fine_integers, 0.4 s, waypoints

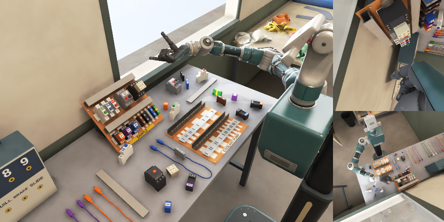R 678 -33 356, 59 58 56, 3 68 -74, 72, tips 15 -12 123, 16 105 124, 6 44 75, -10 40 67, -21 39 59. Base. Camera -50 722 883, 51 -56 -65, -75 -66 -3
67783,-3332,35626,-7879,5792,-2898,7203,1510,-1229,12299,1553,10548,12381,590,4399,7472,-1013,3984,6691,-2106,3873,5942,0,0,0

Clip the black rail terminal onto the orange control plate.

76119,-16292,37739,296,10801,-2816,7197,1492,-1200,12307,1571,10563,12422,591,4398,7462,-1024,3955,6727,-2157,3847,5998,-16,-2,2
